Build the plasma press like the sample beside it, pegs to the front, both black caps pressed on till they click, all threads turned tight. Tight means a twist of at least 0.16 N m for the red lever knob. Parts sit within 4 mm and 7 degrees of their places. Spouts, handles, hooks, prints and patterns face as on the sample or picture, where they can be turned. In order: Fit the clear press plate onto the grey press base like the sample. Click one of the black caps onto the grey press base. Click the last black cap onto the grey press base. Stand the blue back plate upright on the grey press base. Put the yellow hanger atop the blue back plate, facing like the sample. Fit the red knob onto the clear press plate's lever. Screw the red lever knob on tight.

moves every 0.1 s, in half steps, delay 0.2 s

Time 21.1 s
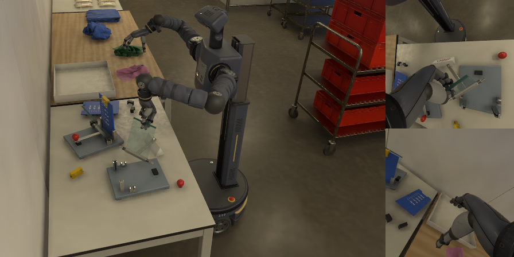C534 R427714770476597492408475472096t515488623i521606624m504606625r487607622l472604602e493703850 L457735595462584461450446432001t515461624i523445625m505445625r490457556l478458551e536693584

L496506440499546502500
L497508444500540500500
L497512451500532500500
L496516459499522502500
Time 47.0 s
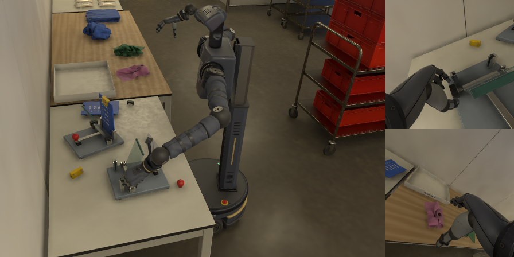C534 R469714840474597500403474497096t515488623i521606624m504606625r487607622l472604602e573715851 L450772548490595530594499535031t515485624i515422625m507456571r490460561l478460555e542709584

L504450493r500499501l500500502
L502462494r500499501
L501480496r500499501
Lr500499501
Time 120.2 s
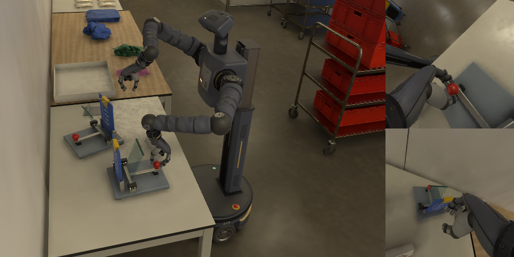C534 R435716653498600500401498511030t515524624i524569625m506569625r490540566l479539560e457665731 L474775583466594494408465482029t514476624i524431625m506433624r490457556l478459551e541707567

L502500501500476500500t500502500i500495500m500495500
L499500504500452500500t501505500m500495500r500500503l500500503
L496500505498424499500i500497500m500496501r500501504l500501503
L496500505500402500500t501502500r500502507l501502506e507500498
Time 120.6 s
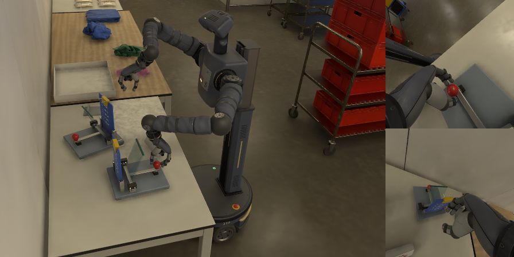C534 R435716653498600500401498511030t515524624i524569625m506569625r490540566l479539560e457665731 L475775583468594487413466465038t514480624i524426625m506427624r490457557l478459552e541707567

L496500505500392500500
L494498505500390500500r500499503l500500503
L492500504500392500500t500499500r500500502l500500502e523500495
L494500500499392502500
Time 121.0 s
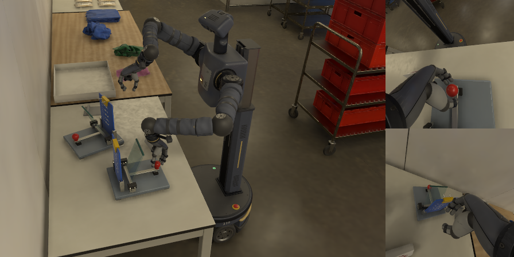C534 R435716653498600500401498511030t515524624i524569625m506569625r490540566l479539560e457664731 L474775584487594469463466414042t515482624i524425625m506425625r490459564l479461558e543708566

L494498500499390502500
L494498498500390500500r500501501e532494493
L494500498500392500500l500500501
L495500496500392500500
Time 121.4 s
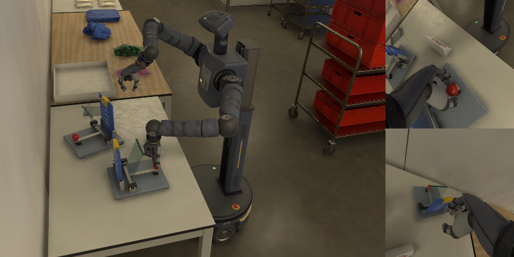C534 R435716653498600500401498511030t515524624i524569625m506569625r490540566l479539560e457665731 L474775583514594469538466414042t515482624i524425625m506425625r490460565l478461559e549707565

L497500495500390500500
L497500495500390500500
L497500495500392500500e518496497
L500500494500392500500
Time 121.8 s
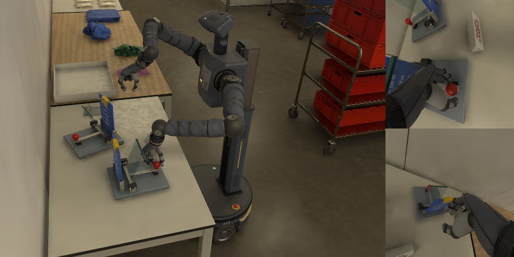C534 R435716653498600500401498511030t515524624i524569625m506569625r490540566l479539560e457665731 L473775583533594489589465469042t515482624i524425625m506425625r490460566l478461560e555707565

L500498494500390500500
L502500494498390499500
L504500495498390499500e490496499
L506500495500390500500
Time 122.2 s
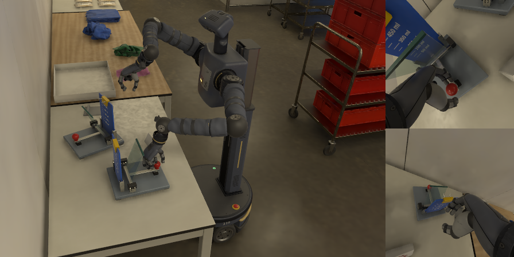C534 R435716653498600500401498511030t515524624i524569625m506569625r490540566l479539560e457665731 L473775582531594516583465544042t515482624i524425625m506425625r490460566l478461560e557707565

L505498497500390500500
Re502500501 L504500499500390500500e472496502
L506500500500390500500
L506498500498390499500
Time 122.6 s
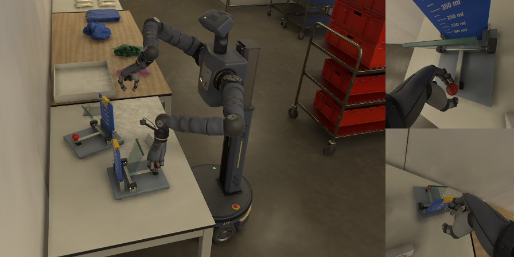C534 R435716653498600500401498511030t515524624i524569625m506569625r490540566l479539560e457664731 L474775582509594534524465591042t515482624i524425625m506425625r490460566l478461560e552706565

L508500502498390499500
L505500504500394500500t500496500i500504500m500504500e468500502
L505500504500414500500t500488500i500512500m500512500
L503500503500438500500t500494500i500506500m501505500
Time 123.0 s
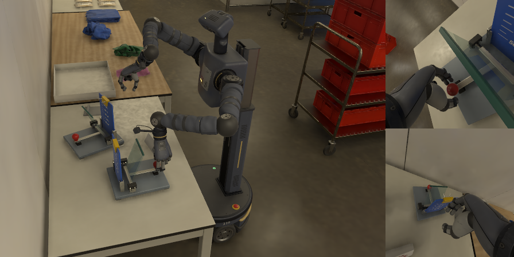C534 R435716653498600500401498511030t515524624i524569625m506569625r490540566l479539560e457664731 L474775583482594529450466580040t515481624i524426625m506426625r490460566l478461560e546707566

L502500501500466500500t501493499m500502499r500500499l501500499
Lt503483495i498506498m500505497r500500497l501500497
Lt504476493i498510497m499509496
Lt504475492i498512496m500510496r500500497l501500497
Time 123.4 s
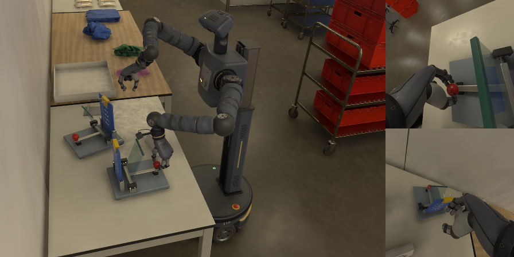C534 R435716653498600500401498511030t515524624i524569625m506569625r490540566l479539560e457664731 L474775583474594522429466562029t514475624i524431625m506432625r490460565l479461558e544707566

Lt505475491r500500497
L501500498500504500500r500500497l500500498
L501500498500510500500r500500497l500500498
L499500497500528500500t504476492i498513497r500500497l500500498
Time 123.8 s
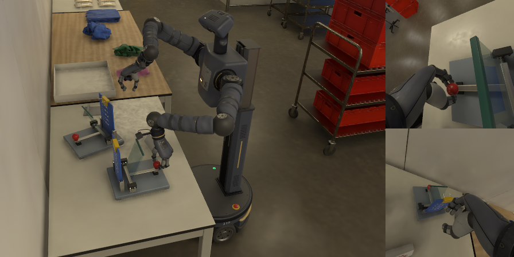C534 R435716653498600500401498511030t515524624i524569625m506569625r490540566l479539560e457664731 L474775583474594522430466563027t514474624i524431625m506433624r490460561l479461555e544707566

L499500497500550500500
L497500497500576500500t503479494i498511497m499508497r500499498l500499498e518494495
L493502496500598500500t502484496i499509498m500505498
L492502498500608500500
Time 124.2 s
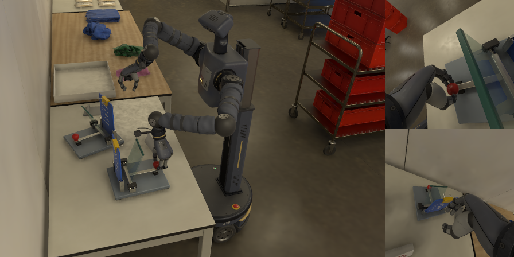C534 R435716653498600500401498511030t515524624i524569625m506569625r490540566l479539560e457664731 L474775583484594530457466583027t515474624i524430625m506433624r491460558l479460553e546707566

L492500500500608500500t502482495m500506498r499499499l500499499
L491500501500608500500t502483495m500505498e528496496
Re498506499 L492502504500608500500t502482495i499510497m500506498r500498499l500499499e526494498
L494502506500610500500
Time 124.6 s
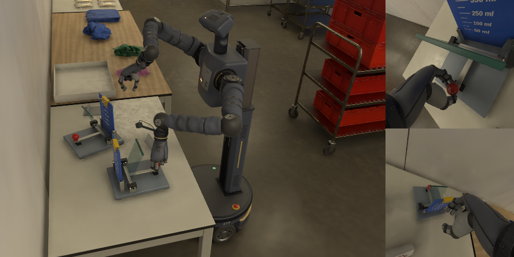C534 R435716653498600500401498511030t515524624i524569625m506569625r490540566l479539560e457664731 L474775582511594532530466589027t515474624i524430625m506433624r490459557l478459551e553706565

L496500507500610500500
L496500507500608500500t502480494i498511497m500507498r499499500
L498502508500608500500t502483495i498510498m500506498
L500502508500610500500t502480494i498511497m500508497e496498499
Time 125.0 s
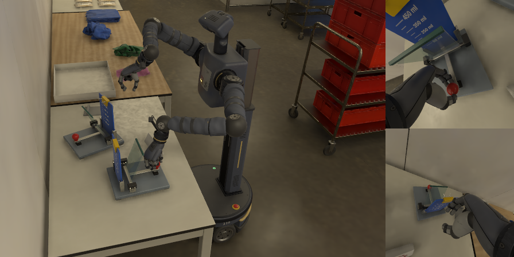C534 R435716653498600500401498511030t515524624i524569625m506569625r490540566l479539560e457665731 L473775582531594514586466539027t515474624i524430625m506433624r490457556l478458551e557706565

L501500509502610501500t503477493i498513497m500509497e492498500
L503500509503608499500t503476492i498514496e486500498
L505502510500608500500e479504500
L508502509500610500500e477502501
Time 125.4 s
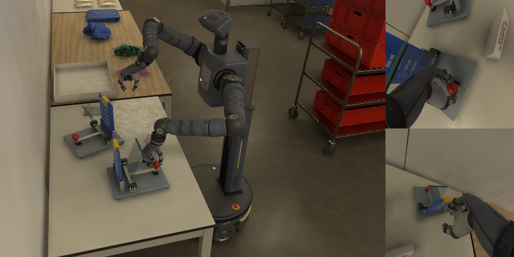C534 R435717653498600500401498511030t515524624i524569625m506569625r490540566l479539560e457665731 L473775583531594487587466464027t515473624i523430625m506433624r490457556l478458551e555706565

L510500507501610498500e472502502
L510502507501610498500e470502503
L511502506501610498500e470500503
L513502504501610498500
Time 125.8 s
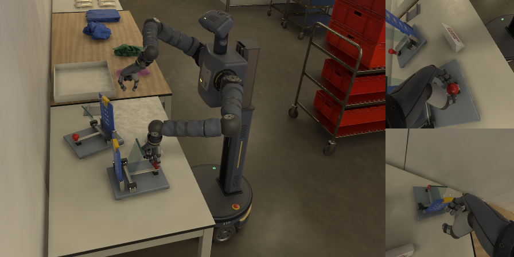C534 R435716653498600500401498511030t515524624i524569625m506569625r490540566l479539560e457665731 L473775583511594468533466412027t514473624i523430625m506433624r490457556l478458551e549707565

L514502502499610497500
L513502500499610497500
L514500496499608496500e476496503
L513500493499608496500e480492504
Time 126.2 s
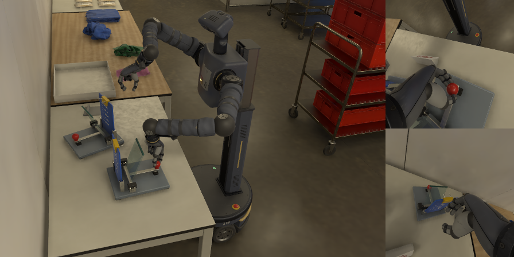C534 R434716653498600500401498511030t515524624i524569625m506569625r490540566l479539560e457665731 L473775584483594469458465416027t514474624i523431625m506433624r490457556l478458551e543707566

L511502493499606497500e487496502
L510500495499588497500e493496502
L508500494499564497500t502481495i499510498m500507498
L506502495499536497500t501493498i500503499m500502499
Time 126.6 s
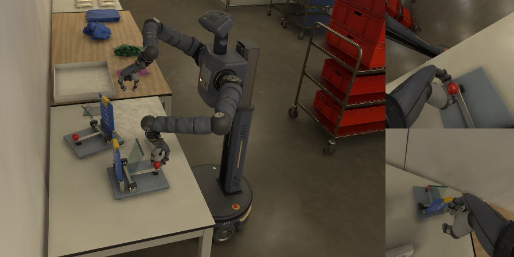C534 R435716653498600500401498511030t515524624i524569625m506569625r490540566l479539560e457665731 L474775583467594488412465467027t515474624i523431625m506433624r490457556l478458551e541706567

Lt500501500i500499500m500499500
Lt500502500i500498500m500497500
L503500499499494497500t500502500i500496500m500496500
L502500501501474498500t500502500i500495500m500495500
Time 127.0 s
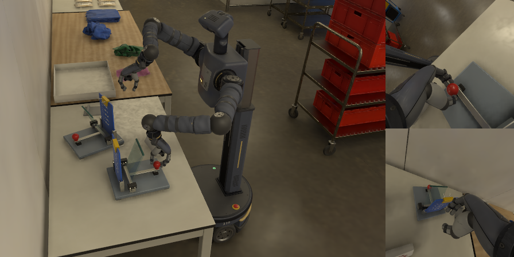C534 R435716653498600500401498511030t515524624i524569625m506569625r490540566l479539560e457665731 L474775583466594493408465482031t514477624i523430625m506432625r490457556l478458551e540706567

L499500502500452500500t501505500m500495500r500502503l500501504
L499500504500424500500i500499500r501503504l500501503
L496498505500402500500r500500505l501502506
L494500505500392500500t501500500r500500504l501501503e514498496
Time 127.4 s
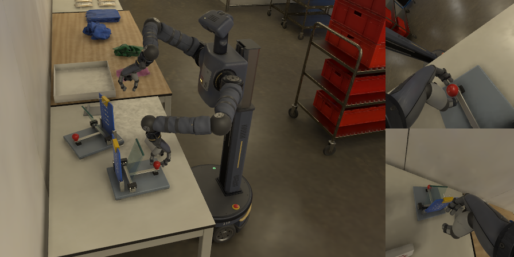C534 R435716653498600500401498511030t515524624i524569625m506569625r490540566l479539560e457665731 L474775583471594482420466451041t515482624i523425625m506426625r490459559l478459554e541707567

L494500505500390500500i500500501m501499501r500500502l500500503
L495498503500392500500r500500502l500500502
L495500503500392500500r500500502l501501502
L494500500500392500500r500500502l501500501e529496494
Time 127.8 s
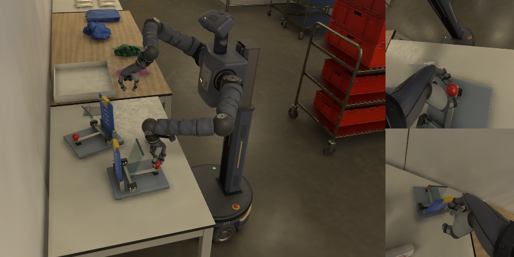C534 R435716653498600500401498511030t515524624i524569625m506569625r490540566l479539560e457665731 L474775583493594467481466408042t515482624i523425626m506425625r490459563l478460558e545707566

L494500498500390500500r500500502l500500501
L492498498497390501500l500500501
L495500496498392499500r500501501
L497500495500392500500
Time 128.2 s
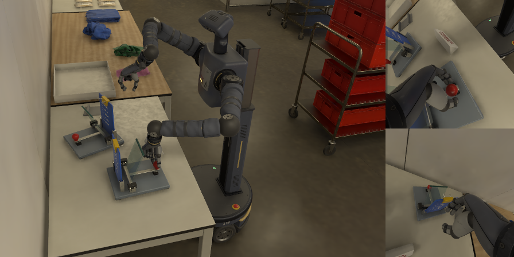C534 R435716653498600500401498511030t515524624i524569625m506569625r490540566l479539560e457665731 L473775583520594472555465424042t515482624i523425626m507425626r490459565l478461559e551707565

L497500495499390502500e524494497
L497498495499390502500
L499498496500390500500
L502500494500390500500
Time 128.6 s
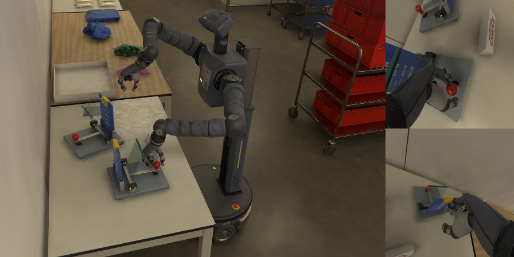C534 R435716653498600500401498511030t515524624i524569625m506569625r490540566l479539560e457665731 L473775583534594495593466488042t515482624i523425626m507425626r490460566l479461560e556706565

Re502500501 L502500492500390500500e498496499
L504500495500390500500e489494501
L503498497500390500500
L505500497500390500500
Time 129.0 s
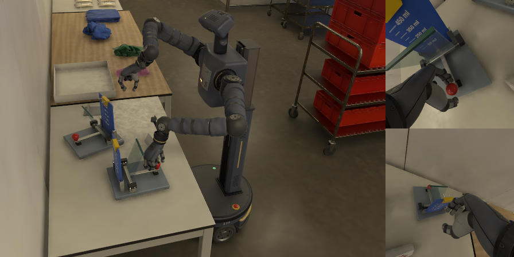C534 R435716653498600500401498511030t515524624i524569625m506569625r490540566l479539560e457665731 L474775582526594522572466560042t515482624i523425626m507425626r490460566l479461560e556706565

L505500497500392500500
L507500498500392500500e468498501
L506500500500390500500
L506500502500390500500
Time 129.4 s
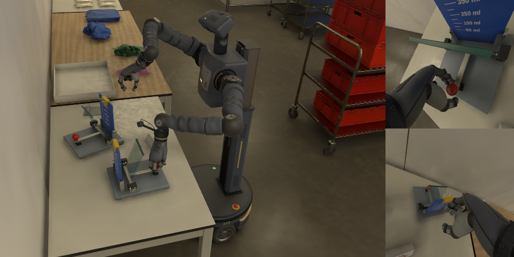C534 R435716653498600500401498511030t515524624i524569625m506569625r490540566l479539560e457664731 L474775582502594535505465594042t515482624i523425626m507425626r490460566l479461560e551706565

Re502500501 L505500504501394498500t500496501i500505500m500505500e467500504
L505500504501414498500t500489501i500512500m500512500
L503498503498438499500t500489500i500506500
L501500503498466499500t500499499
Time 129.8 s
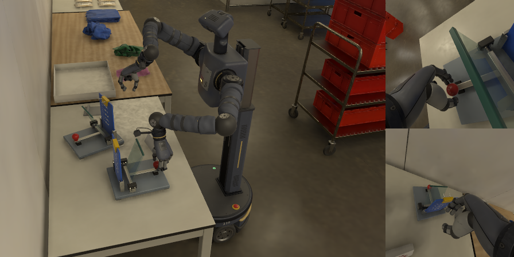C534 R435717653498600500401498511030t515524624i524569625m506569625r490540566l479539560e457664731 L474775582478594526439465572032t515478625i524430626m507430626r490460566l479461560e545706566

L501500503500488500500t501492498i499506498m499503498
L500500500t502481495i499512497m499508496r500499498l500500498
Lt503475494i499513497m499510496r500500497l501500497
Lt503476493r500500497
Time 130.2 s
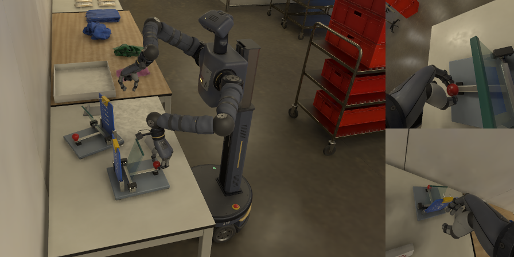C534 R435716653498600500401498511030t515524624i524569625m506569625r490540566l479539560e457664731 L474775583474594522429466561029t514477625i524433626m506434625r490460565l478461559e543707566

L500498500500504500500t503476493r500500497l501499497
L501500498500512500500t503476493i498513496r500500497
L501500498500530500500t503476493i497514496m500510496r500500497l500500498
L499500497500550500500r500500497l500500498
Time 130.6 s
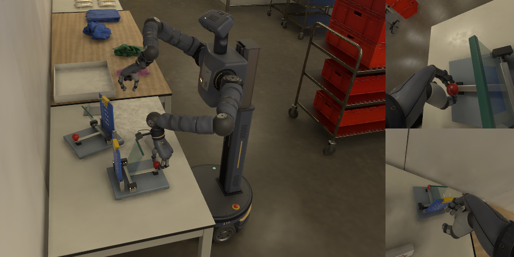C534 R435716653498600500401498511030t515524624i524569625m506569625r490540566l479539560e457664731 L474775582475594523431466564027t515475625i525433626m506434625r490460561l479460555e544707566

L496500499502576501500l500500498
L494500498502596501500r500499498l500499498e525494495
L494500500500606500500
L493500502500610500500t503473491i498515495m500511495r500499498l500499498
